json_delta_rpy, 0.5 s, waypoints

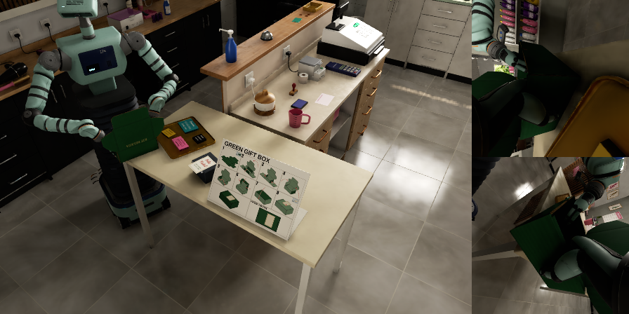R 462 -118 888, 34 -2 -94, 2 100 -2, 5, tips 13 30 104, 19 47 105, 3 48 105. L 452 92 885, 53 4 -85, -5 100 1, 5, tips 10 -31 103, 18 -48 104, 3 -50 105. Base. Camera 2054 -368 2113, -64 40 -65, 55 84 -2

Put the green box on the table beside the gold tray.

{"right": {"position": {"x": 0.3, "y": 0.5, "z": 3.7}, "rotation": {"roll": 0.9, "pitch": -0.6, "yaw": -0.3}, "grip": 0.21, "thumb": {"thumb_x": 0.0, "thumb_y": -7.1, "thumb_z": 0.1}, "index": {"index_x": 0.1, "index_y": 8.1, "index_z": 0.2}, "middle": {"middle_x": 0.3, "middle_y": 7.4, "middle_z": 0.2}}, "left": {"position": {"x": 0.5, "y": 0.4, "z": 3.1}, "rotation": {"roll": -0.6, "pitch": 2.6, "yaw": -0.3}, "grip": 0.21, "thumb": {"thumb_x": 0.1, "thumb_y": 7.8, "thumb_z": 0.6}, "index": {"index_x": -0.1, "index_y": -7.4, "index_z": 0.6}, "middle": {"middle_x": 0.0, "middle_y": -6.7, "middle_z": 0.0}}, "base": {"forward": 0.1, "left": 0.3, "turn_left": 0.0}}
